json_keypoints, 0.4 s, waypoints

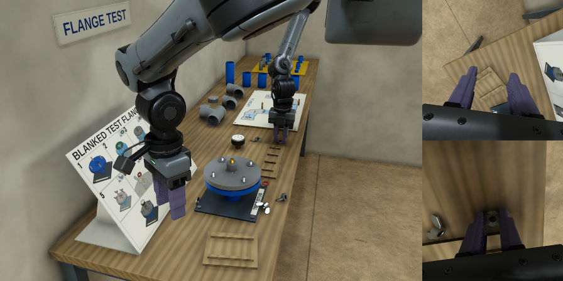R 215 -332 19, 0 0 -100, -100 0 0, 23. L 336 400 214, 0 0 -100, 81 -58 0, 47. Base. Camera 74 892 636, 29 -84 -45, -95 -32 -3
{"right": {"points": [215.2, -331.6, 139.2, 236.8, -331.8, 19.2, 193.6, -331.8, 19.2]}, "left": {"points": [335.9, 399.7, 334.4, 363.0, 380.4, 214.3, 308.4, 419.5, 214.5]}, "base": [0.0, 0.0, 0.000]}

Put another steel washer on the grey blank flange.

{"right": {"points": [215.7, -332.0, 165.9, 225.8, -332.3, 45.9, 205.5, -332.3, 45.9]}, "left": {"points": [336.2, 399.5, 334.4, 363.3, 380.2, 214.3, 308.8, 419.3, 214.4]}, "base": [0.1, 0.2, 0.000]}
